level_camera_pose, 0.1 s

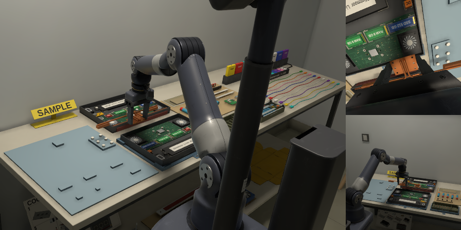R -64 714 1399, -1 100 0, -70 0 -72, 67. Base. Camera 809, 5 44 90, 99 -10 0
R484679600499600500430500428067 B500500500

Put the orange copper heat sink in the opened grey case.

R499679606500600501430500428059
